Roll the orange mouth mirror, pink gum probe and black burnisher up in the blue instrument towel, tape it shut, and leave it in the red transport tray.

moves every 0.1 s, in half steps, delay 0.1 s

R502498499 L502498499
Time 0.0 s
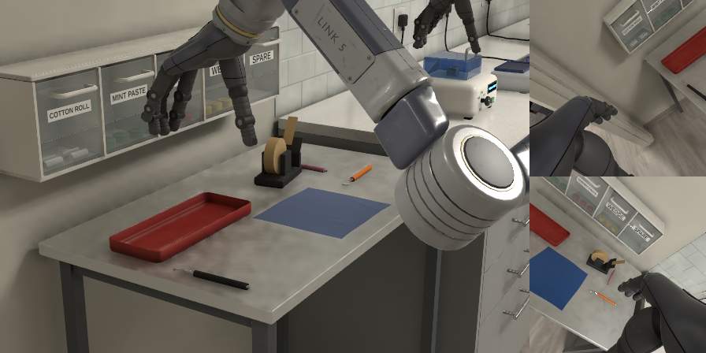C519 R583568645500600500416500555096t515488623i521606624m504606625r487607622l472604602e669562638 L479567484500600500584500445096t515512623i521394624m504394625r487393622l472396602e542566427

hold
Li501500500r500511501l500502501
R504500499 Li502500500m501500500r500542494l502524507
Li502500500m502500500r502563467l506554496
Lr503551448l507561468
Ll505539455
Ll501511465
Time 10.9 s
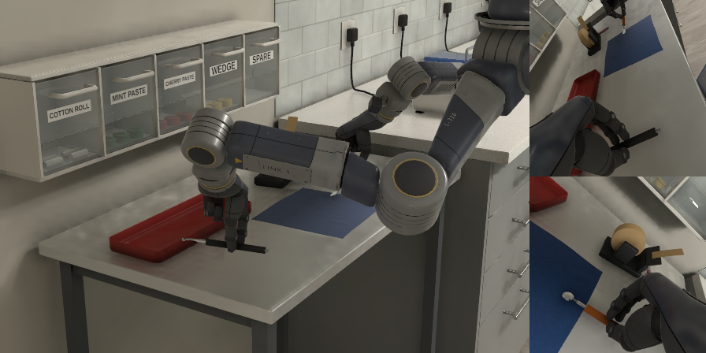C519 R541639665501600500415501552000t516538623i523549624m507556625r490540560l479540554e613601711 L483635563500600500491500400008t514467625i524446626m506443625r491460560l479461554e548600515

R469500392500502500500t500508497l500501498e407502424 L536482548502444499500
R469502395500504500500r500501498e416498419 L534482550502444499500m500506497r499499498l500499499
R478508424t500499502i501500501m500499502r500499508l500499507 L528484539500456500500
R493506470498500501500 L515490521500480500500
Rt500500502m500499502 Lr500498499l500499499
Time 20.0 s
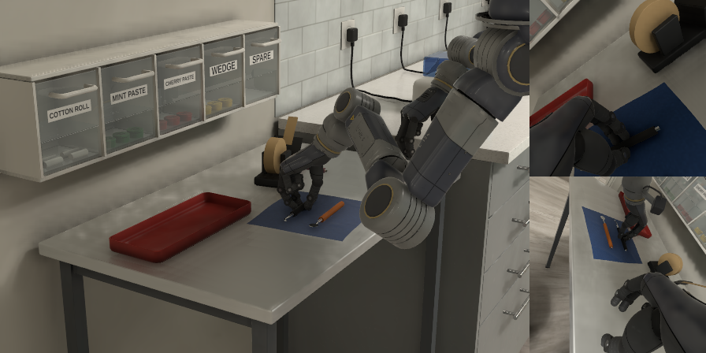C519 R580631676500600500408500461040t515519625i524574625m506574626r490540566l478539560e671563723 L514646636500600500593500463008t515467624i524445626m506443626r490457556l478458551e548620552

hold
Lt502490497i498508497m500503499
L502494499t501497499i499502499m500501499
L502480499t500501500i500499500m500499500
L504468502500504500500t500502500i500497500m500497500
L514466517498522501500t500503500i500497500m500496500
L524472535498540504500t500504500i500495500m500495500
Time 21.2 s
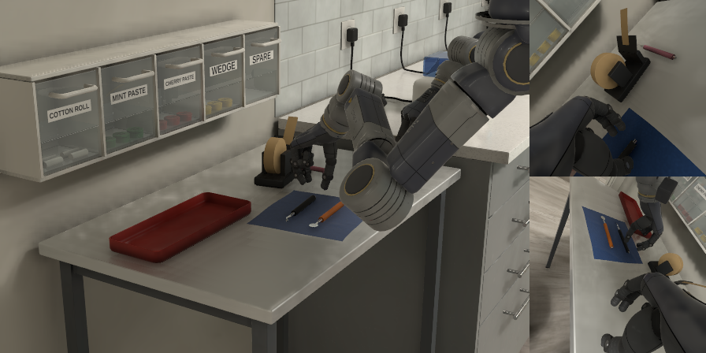C519 R581631676500600500408500461040t515519625i524574625m506574626r490540566l478539560e671563723 L522638650497600499568502426039t515480625i524427626m506427626r490458561l478459555e540613556

L538498560501550504500r500502503l500500502
L538498560500550503500r500500502
L536498558500550503500
L536498558500550503500r500500501e478468542
L535498560501552504500l500501501e480464548
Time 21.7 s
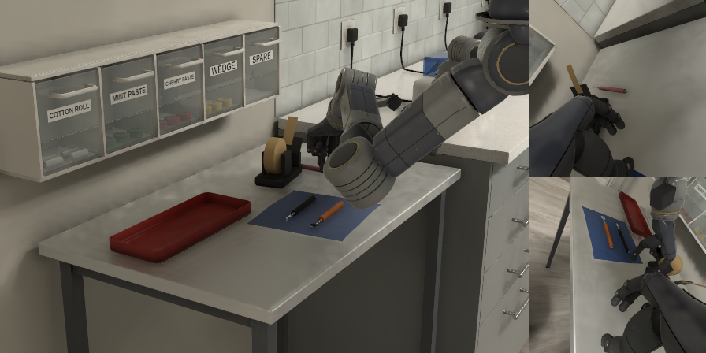C519 R581631676500600500408500461040t515519625i524574625m506574626r490540566l478539560e671563723 L532638667493600501525502403040t515481625i524425626m506425626r490460565l478460558e534607566

L530500561501552504500
L522502557500550503500l501501501
L505504559498550504500
L485504560498550504500
L468504558500548503500
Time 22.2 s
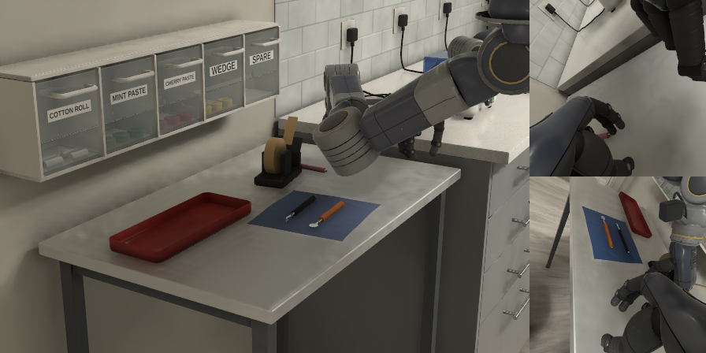C519 R581631676500600500408500461040t515519625i524574625m506574626r490540566l478539560e671563723 L538639685490600503477501403040t515481625i524425626m506425626r490460566l479461560e531597582

L459506553503546503500
R500498497 L455506543503534503500
L458506531501518502500
L473504515
L491500502
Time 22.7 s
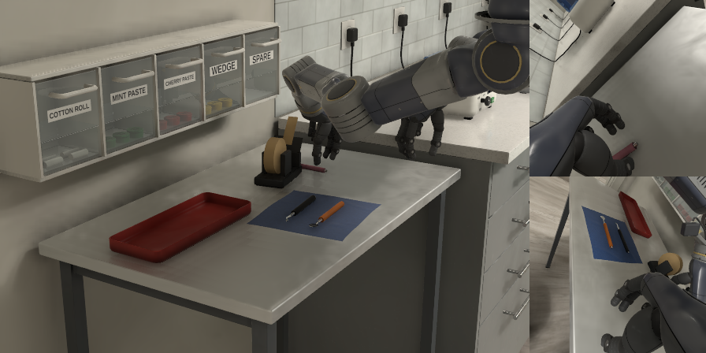C519 R580631676500600500408500461040t515519625i524574625m506574626r490540566l478539560e671563723 L528641699491599506445500416040t515481625i524425626m506425626r490460566l479461560e536588601

L497498497501500502500
hold
hold
hold
hold
hold
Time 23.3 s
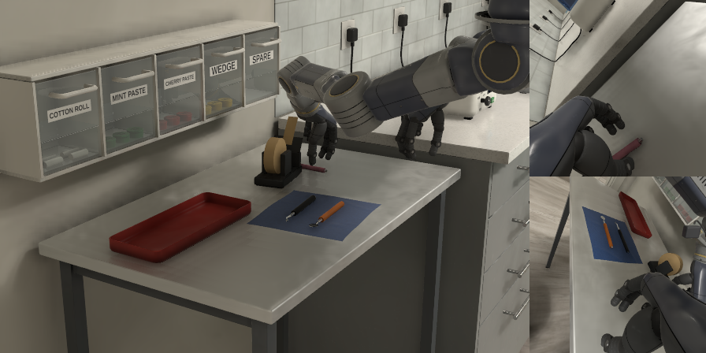C519 R581631676500600500408500461040t515519625i524574625m506574626r490540566l478539560e671563723 L526641700490599507445500417040t515481625i524425626m506425626r490460566l479461560e537588603

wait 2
L500512494t500494500i499507500m500506500
L500526494
L502526496i500507500m500506500
L502518496t500495500i500507500m500506500
L502510496t500495500i500507500m500506500
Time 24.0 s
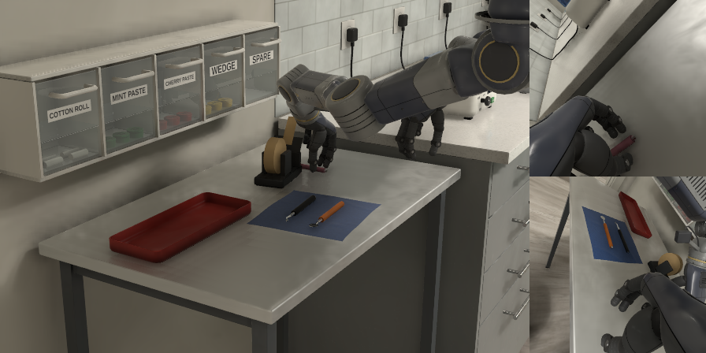C519 R581631676500600500408500461040t515519625i524574625m506574626r490540566l478539560e671563723 L526646699490599507445500417028t515475625i524433626m506432626r490460566l479461560e538589603

Lt500495500i500507500m500506500
Lt499495499i500507499m500506499
Lt499495499i500507499m500506499
Lt500495500i500507500m500506500
hold
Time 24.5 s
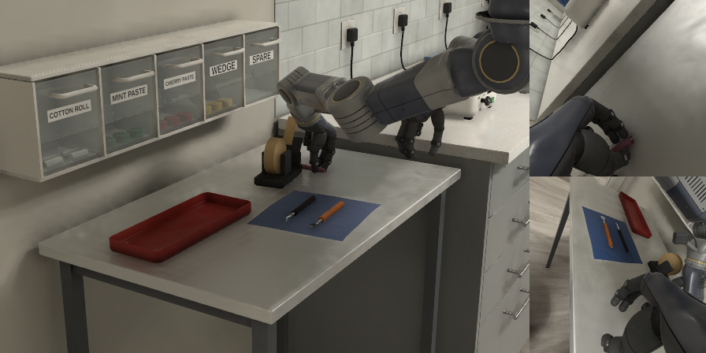C519 R581631676500600500408500461040t515519625i524574625m506574626r490540566l478539560e671563723 L526646700490599507445500417011t515468624i524442626m506441625r490460566l479461560e538590603

Lt501500500i500502499m501500500
Lt501494498i499503498m500502498r500500499l500500499
Lt501488496i498505497m500504497r500500497l500500497
Lt501485495i498507497m499506497
Lr500500497l501500497
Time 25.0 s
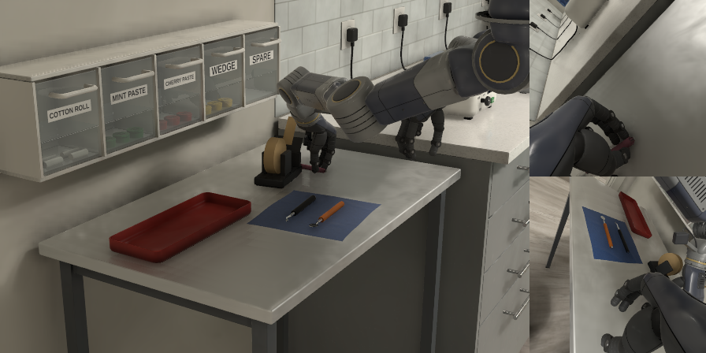C519 R581631676500600500408500461040t515519625i524574625m506574626r490540566l478539560e671563723 L526646699490599507445500417008t515467624i524444625m506443625r490460564l479461558e538590603

Li499508498m499506498r500500497l501499497
Lr500500497
Lr500500497l500500498
L503498495r500500497l500500498
L515482487
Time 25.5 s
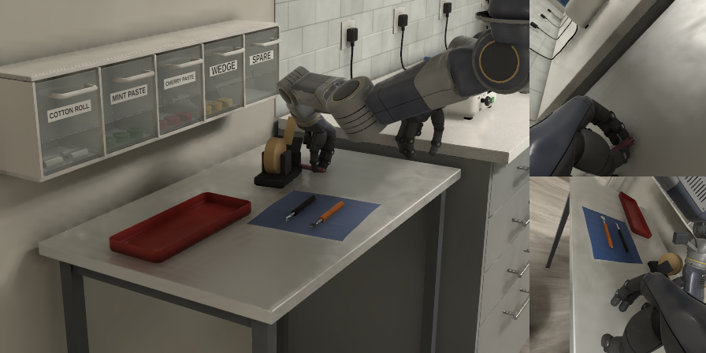C519 R581631676500600500408500461040t515519625i524574625m506574626r490540566l478539560e671563723 L526646699490599507445500417008t515466624i524444626m506443625r491460560l479460554e538590603

L529464478501498502500e473500465
L550462466501496502500m500507497r499499498l500499499e469506448
L569472452500494500500e476520441
L578478447499492498500
L577480445500492500500t502486496r500498499l500499499
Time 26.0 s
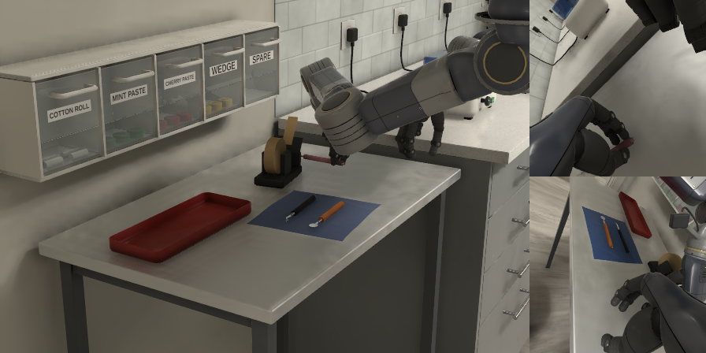C519 R581631676500600500408500461040t515519625i524574625m506574626r490540566l478539560e671563723 L538639691489599507448500415008t515467624i524444626m506443625r490460557l479459552e532593592

L564482446500486500500
L546484446499478498500
L519488448499466498500
L497492453500454500500e497514456
L481494456500450500500e499512462
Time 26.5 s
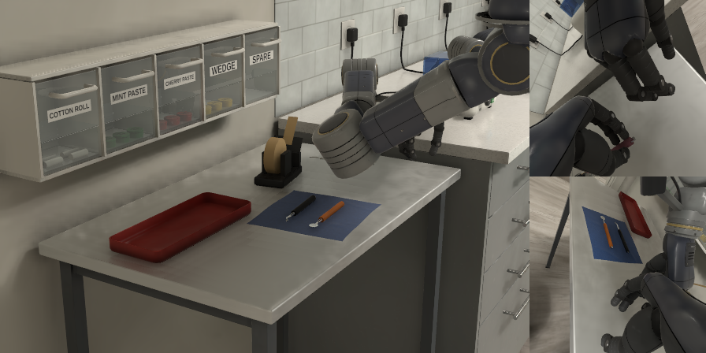C519 R581631676500600500408500461040t515519625i524574625m506574626r490540566l478539560e671563723 L550636677488599504468500405008t515467624i524444626m506443625r490458556l478458551e530599578

L477496457500448500500e504516465
L475496455500448500500
L475498455500448500500
L472498455499448498500
L470500455500450500500
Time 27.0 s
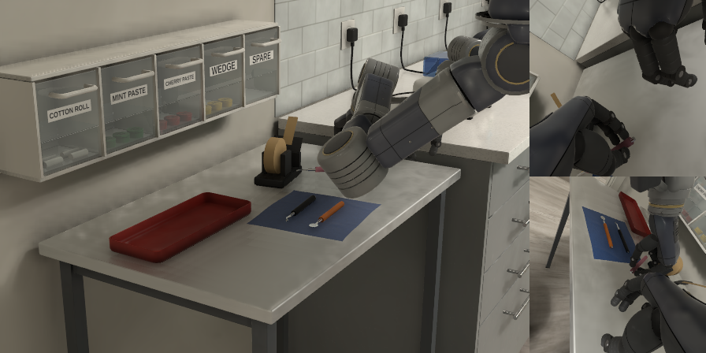C519 R581631676500600500408500461040t515519625i524574625m506574626r490540566l478539560e671563723 L543635665487599498517500402008t515467624i524444626m506443625r490458556l478458551e532604568

L468502456500450500500e510516484
L468502456500448500500e509512489
L468502456500448500500e510514494
L467504457500450500500e512514495
L467504457498450501500e512512498
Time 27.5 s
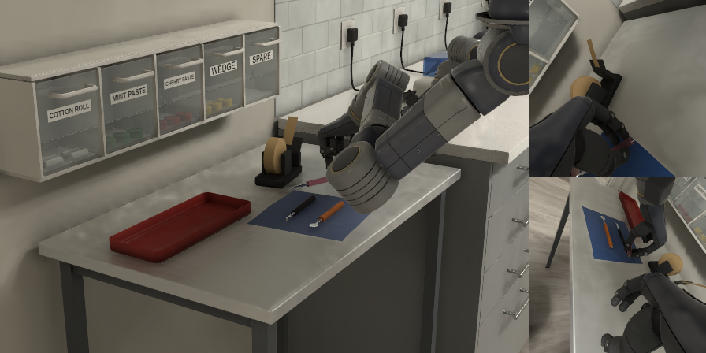C519 R581631676500600500408500461040t515519625i524574625m506574626r490540566l478539560e671563723 L534636653490599493562501421008t515467624i524444626m506443625r490458556l478458551e535609563

L467504457498450501500e511510501
L469508461500450500500e511512504
L473514465500452500500e511512507
L482524476500468500500
L489530483498488501500
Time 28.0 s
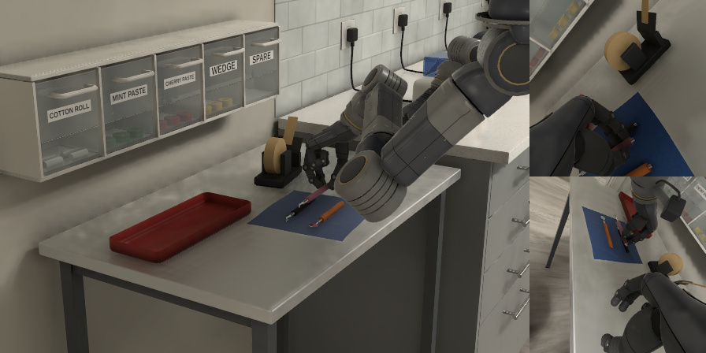C519 R580631676500600500408500461040t515519625i524574625m506574626r490540566l478539560e671563723 L526639643495599490590500457008t515467624i524444626m506443625r490458556l478458551e539613563

L495534491
L499534496
L502522496500500500500
hold
L502498499
